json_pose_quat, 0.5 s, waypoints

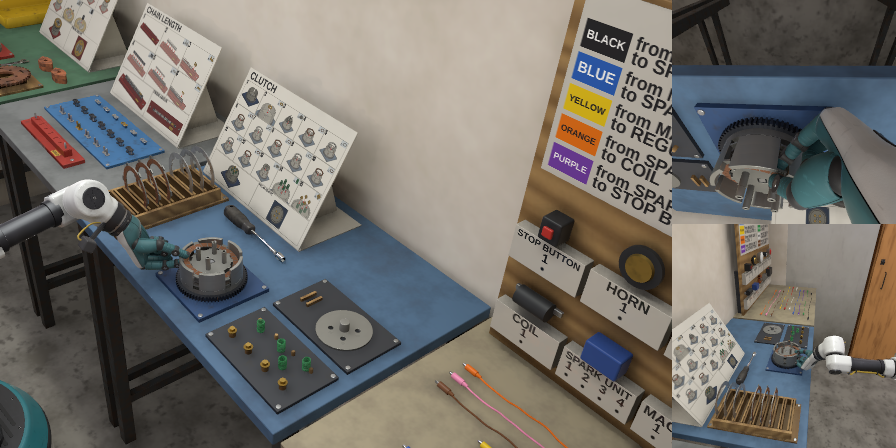R 461 -521 931, 72 -68 -15, -2 20 -98, 0, tips 15 36 125, 17 53 125, 7 45 64, -10 43 57, -21 41 52. Base. Camera -190 -1542 1852, 61 56 -57, 71 -70 7
{"arm": {"position": [0.461, -0.521, 0.931], "rotation": [0.298, -0.251, 0.717, -0.579], "gripper": 0.000, "thumb": [0.015, 0.036, 0.125], "index": [0.017, 0.053, 0.125], "middle": [0.007, 0.045, 0.064], "ring": [-0.010, 0.043, 0.057], "little": [-0.021, 0.041, 0.052]}, "base": [0.000, 0.000, 0.000]}

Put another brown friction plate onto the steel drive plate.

{"arm": {"position": [0.441, -0.505, 0.946], "rotation": [0.298, -0.250, 0.716, -0.579], "gripper": 0.005, "thumb": [0.015, 0.033, 0.124], "index": [0.015, 0.061, 0.125], "middle": [0.007, 0.046, 0.068], "ring": [-0.010, 0.042, 0.061], "little": [-0.022, 0.041, 0.055]}}
